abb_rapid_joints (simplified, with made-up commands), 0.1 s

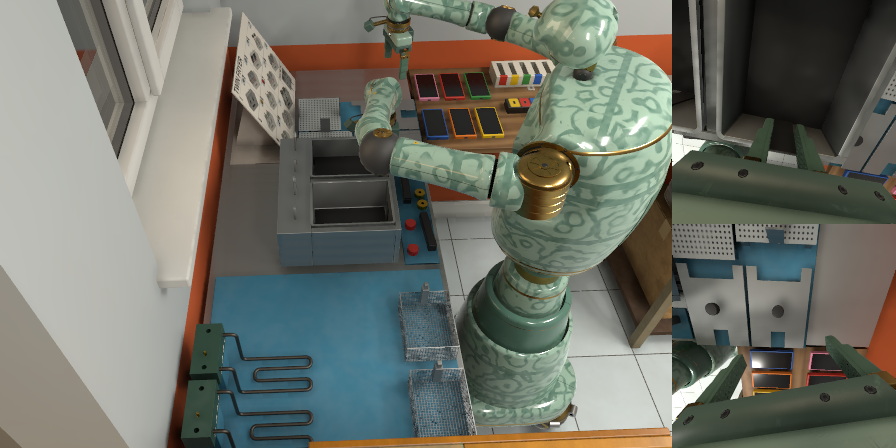R joints 78 38 -60 63 112 -124 19, 588 -340 192, 0 0 -100, 70 -71 0, 110. L joints 94 10 -102 83 118 -92 130, 476 9 138, -1 0 -100, 49 -87 -1, 30. Torso joints 368. Base. Camera 20 1121 1226, 31 -59 -75, -89 -46 -1
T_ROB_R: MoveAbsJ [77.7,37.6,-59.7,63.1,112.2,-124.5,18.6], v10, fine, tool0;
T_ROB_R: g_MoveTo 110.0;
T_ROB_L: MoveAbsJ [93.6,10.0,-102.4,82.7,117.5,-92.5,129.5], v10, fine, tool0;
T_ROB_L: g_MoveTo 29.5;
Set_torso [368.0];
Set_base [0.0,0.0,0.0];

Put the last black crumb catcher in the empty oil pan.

T_ROB_R: MoveAbsJ [77.7,37.6,-59.7,63.1,112.2,-124.5,18.7], v10, fine, tool0;
T_ROB_L: MoveAbsJ [90.9,9.6,-103.2,81.8,114.1,-90.3,128.9], v150, fine, tool0;
T_ROB_L: g_MoveTo 0.0;
Set_base [0.0,0.1,0.0];
